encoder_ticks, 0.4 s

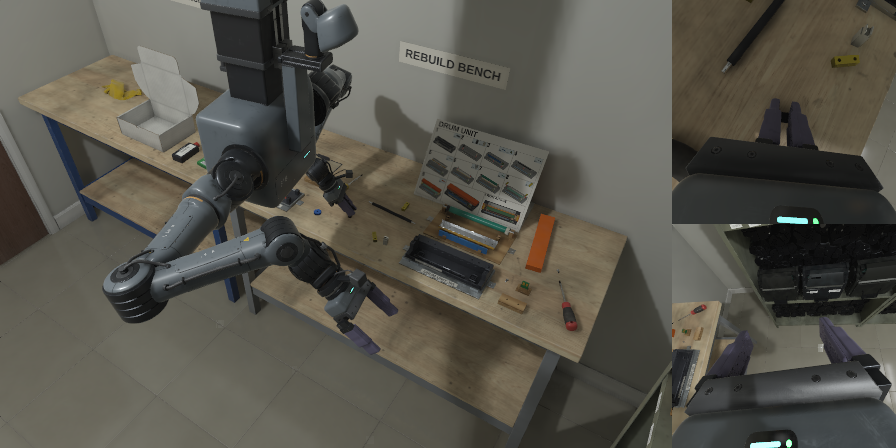R joints 48 90 -34 136 -63 -24 -50, 484 -380 423, 77 0 -64, 0 -100 0, 94. L joints -37 68 -72 122 70 -26 -134, 98 356 28, 59 12 -80, 19 -98 0, 15. Torso joints 578. Base. Camera 690 -1013 1316, -32 67 -67, 91 42 -2
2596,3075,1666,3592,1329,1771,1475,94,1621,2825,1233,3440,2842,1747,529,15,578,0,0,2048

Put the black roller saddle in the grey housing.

2596,3076,1665,3592,1331,1771,1475,94,1593,2899,1234,3591,2905,1729,441,0,578,0,0,2048
